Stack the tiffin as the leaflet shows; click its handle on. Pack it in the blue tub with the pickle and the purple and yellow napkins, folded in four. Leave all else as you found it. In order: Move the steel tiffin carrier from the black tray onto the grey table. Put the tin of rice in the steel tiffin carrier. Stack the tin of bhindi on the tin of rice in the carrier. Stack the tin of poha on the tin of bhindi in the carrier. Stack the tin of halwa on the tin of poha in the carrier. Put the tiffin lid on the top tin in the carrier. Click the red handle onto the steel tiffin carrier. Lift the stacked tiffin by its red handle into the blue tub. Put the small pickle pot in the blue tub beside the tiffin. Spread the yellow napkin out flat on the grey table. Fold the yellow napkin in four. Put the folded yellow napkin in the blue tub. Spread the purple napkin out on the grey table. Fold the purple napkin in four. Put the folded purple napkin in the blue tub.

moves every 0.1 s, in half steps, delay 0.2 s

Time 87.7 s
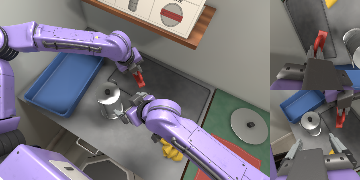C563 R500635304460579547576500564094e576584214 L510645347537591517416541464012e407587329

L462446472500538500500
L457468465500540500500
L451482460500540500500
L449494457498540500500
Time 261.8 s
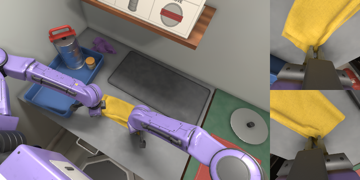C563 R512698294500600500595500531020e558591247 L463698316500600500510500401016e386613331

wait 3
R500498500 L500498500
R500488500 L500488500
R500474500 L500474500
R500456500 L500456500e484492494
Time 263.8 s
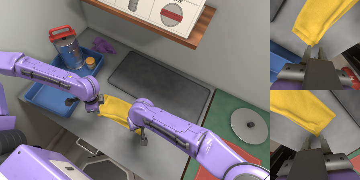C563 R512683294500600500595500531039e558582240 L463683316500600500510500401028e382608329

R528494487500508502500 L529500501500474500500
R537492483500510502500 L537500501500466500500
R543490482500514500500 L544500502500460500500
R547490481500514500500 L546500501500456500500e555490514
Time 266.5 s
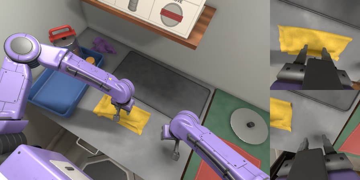C563 R545678281500600501600500494050e573581214 L494689317500600500590500457050e419601334

L496526501
L496530501501502498500
L496530501
L496526501
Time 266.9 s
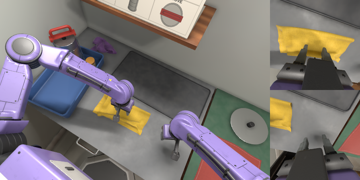C563 R545678281500600501600500494050e573581214 L494692317500600500590500457050e419602334

L496518501e499518504
L497514503e499512502
Le499510502
hold
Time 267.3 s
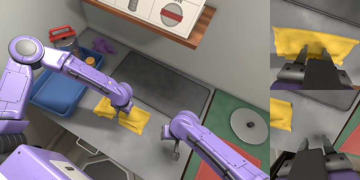C563 R545678281500600501600500494050e573581214 L493696317501600501590500456050e420605335

hold
hold
hold
hold
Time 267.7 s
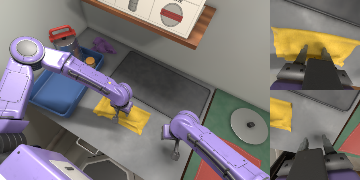C563 R545678281500600501600500494050e573581214 L493697317500600500590500456050e419606335

L500504498
L500506498
L500508498
L500508500
L500508500
L500508500500500500493
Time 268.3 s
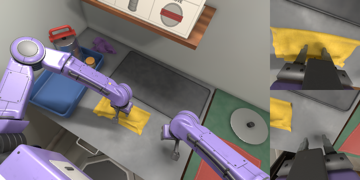C563 R545678281500600501600500494050e573581214 L493698317501600501590500456050e419606335

hold
L500508500
hold
L500506502500500500493
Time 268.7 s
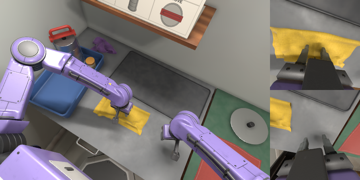C563 R545678281500600501600500494050e573581214 L493699317501600501590500456043e420606335

hold
hold
hold
L499506502500500500494
hold
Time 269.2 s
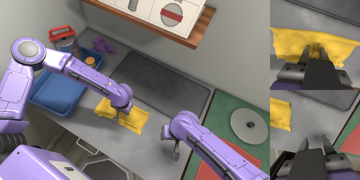C563 R545678281500600501600500494050e573581214 L493699317501600501590500456037e420606335

hold
hold
L500506502500500500494
hold
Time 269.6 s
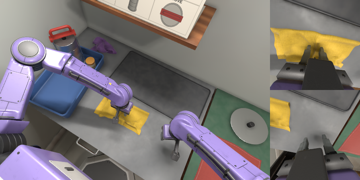C563 R545678281500600501600500494050e573581214 L493699317501600501590500456031e420606335

hold
hold
L500506502500500500493
hold
hold
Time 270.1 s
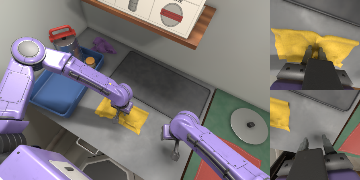C563 R545678281500600501600500494050e573581214 L493699318501600501590500456025e420606335

hold
L499506502500498500494
hold
hold
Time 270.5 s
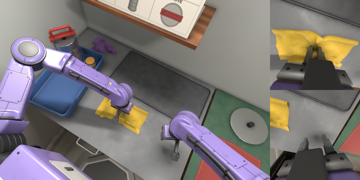C563 R545678281500600501600500494050e573581214 L493699318501600501590500456013e420606335

L500506502
L500506502500500500495
hold
L500506502500500500497
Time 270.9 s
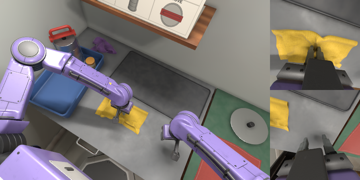C563 R545678281500600501600500494050e573581214 L493699318501600501590500456006e420606335

hold
hold
hold
L500508502500500500497
L500506502
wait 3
L501506504
hold
hold
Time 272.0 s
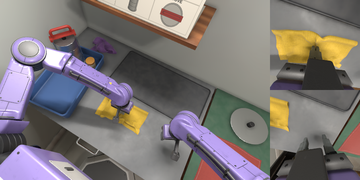C563 R545678281500600501600500494050e573581214 L494699318501600501590500456002e420606335

hold
L500500502
L499498502
L499492502
L498482500
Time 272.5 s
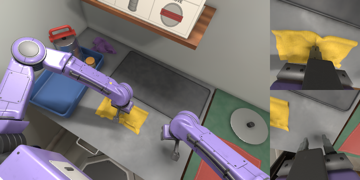C563 R545678281500600501600500494050e573581214 L494699318501600501590500456002e420606335

L500472500
L500464500
L500462500
L500464500
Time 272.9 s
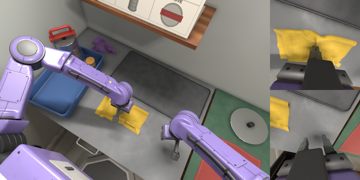C563 R545678281500600500600500494050e573581214 L494697318501600501590500456002e419605335

L502466500e491488498
L500470500
L500476500
L500484500
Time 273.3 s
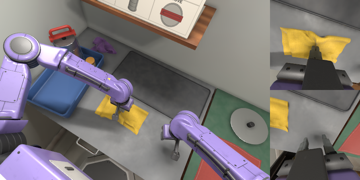C563 R545678281500600501600500494050e573581214 L494690319501600501590500456002e418601334

hold
hold
hold
hold
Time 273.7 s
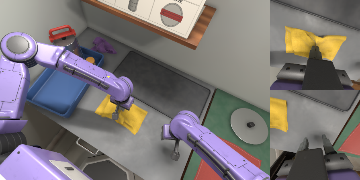C563 R545678281500600501600500494050e573581214 L494687318501600501590500456002e417600334

hold
hold
hold
L496502501498502500540
L494504499499504502540
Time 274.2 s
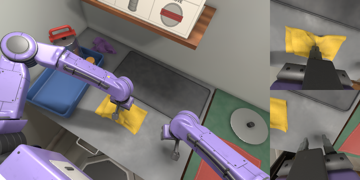C563 R545678281500600501600500494050e573581214 L494687318501600501590500456002e417600334

L492506500499504502540
L492508500500502502518
L494508501
L496510501500500500500
